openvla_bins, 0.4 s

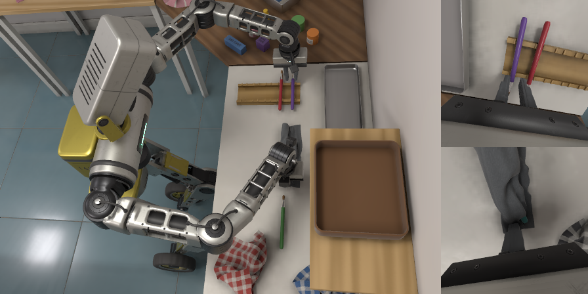R 214 115 1278, 21 44 87, 97 0 -24, 0. L 253 -252 1413, 19 50 84, -97 -3 24, 20. Base. Camera 1222, -17 -45 -88

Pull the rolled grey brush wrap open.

128 128 128 128 128 128 6 108 175 102 130 141 116 46 128 128 128
